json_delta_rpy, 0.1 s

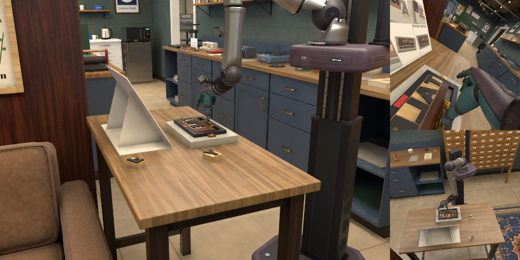R 280 -402 77, 5 -27 -96, -40 -89 23, 72, tips 15 -13 123, 15 105 124, 7 44 74, -10 40 66, -21 39 60. Base. Camera 1379 609 450, -69 -66 -29, -69 72 -1

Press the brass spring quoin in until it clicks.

{"arm": {"position": {"x": 0.3, "y": 0.2, "z": 2.5}, "grip": 0.74}}
